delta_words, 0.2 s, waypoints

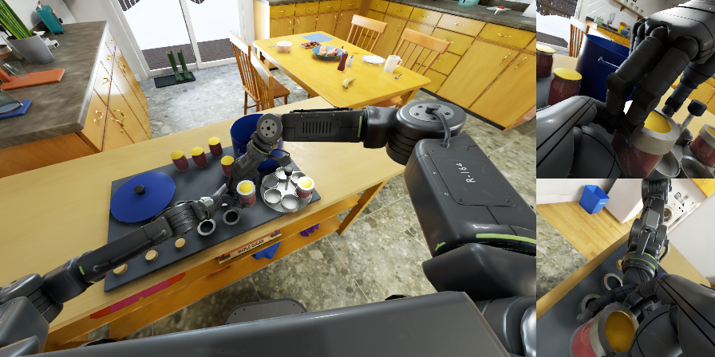R -67 454 323, 0 100 -1, -89 0 -45, 49, tips 13 9 105, 19 71 105, 5 70 105, -8 36 47, -19 35 42. L -69 500 321, 89 45 10, 11 0 -99, 52, tips 13 -7 105, 20 -71 106, 5 -71 106, -8 -34 55, -18 -33 50. Base. Camera 583, 0 79 62, 100 0 0

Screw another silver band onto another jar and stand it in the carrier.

R right 1 away 1 cw 16 close 15t503539488i498479496m500481495r500500500l500500500 L right 1 near 1 ccw 9 close 5t500498500i500502500m500502500r500500500l500500500 B500500500
